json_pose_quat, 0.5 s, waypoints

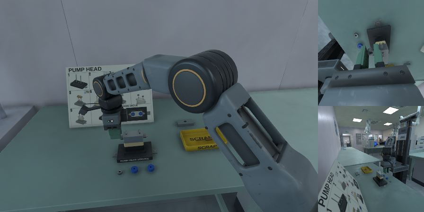R 451 393 134, 0 1 -100, 100 5 0, 17. Base. Camera -86 253 544, 87 -3 -49, -5 -100 -2
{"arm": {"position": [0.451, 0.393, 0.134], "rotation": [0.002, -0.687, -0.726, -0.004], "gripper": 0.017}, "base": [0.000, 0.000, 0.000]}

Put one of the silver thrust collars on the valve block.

{"arm": {"position": [0.483, 0.362, 0.140], "rotation": [0.001, -0.688, -0.726, -0.003], "gripper": 0.000}}
